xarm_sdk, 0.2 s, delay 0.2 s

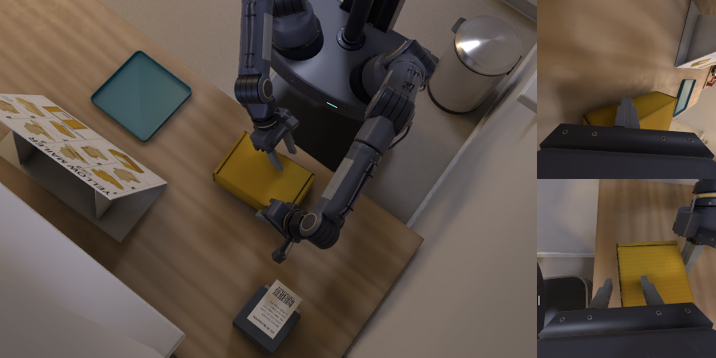R 485 60 83, 16 55 -82, 99 -6 15, 50. L 632 86 43, -1 -64 -77, -4 -77 64, 0. Base. Camera 1006 247 1513, -30 -13 -95, -53 85 5
right.set_servo_cartesian([484.7, 60.0, 83.1, 169.5, -33.6, 92.4])
right.set_gripper_position(388)
left.set_servo_cartesian([632.4, 86.3, 43.5, 140.1, -0.9, -2.3])
left.set_gripper_position(0)
base.move(0.0, 0.0, 0.0)

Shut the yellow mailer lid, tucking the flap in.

right.set_servo_cartesian([482.8, 60.2, 75.4, 170.3, -33.7, 92.1])
right.set_gripper_position(385)
left.set_servo_cartesian([632.3, 86.4, 43.6, 140.1, -0.9, -2.3])
base.move(-0.1, 0.0, 0.0)
